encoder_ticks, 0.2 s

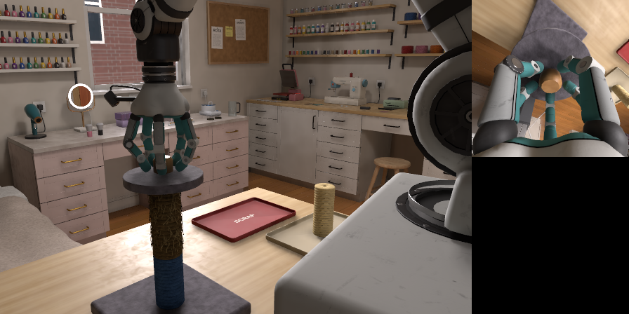R joints 7 22 105 2 54 112, 558 -40 327, 0 0 -100, -51 -86 0, 47, tips 0 -31 146, 30 -10 146, 19 26 146, -19 25 147, -30 -10 146. Torso joints 803. Camera 22 453 519, 58 -78 -25, -80 -60 -1
2133,2297,3244,2065,2657,3322,47,0,-31,146,30,-10,146,19,26,146,-19,25,147,-30,-10,146,803

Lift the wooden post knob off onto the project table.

2130,2300,3242,2062,2660,3628,41,0,-27,146,26,-9,146,17,23,146,-16,22,147,-26,-9,146,803
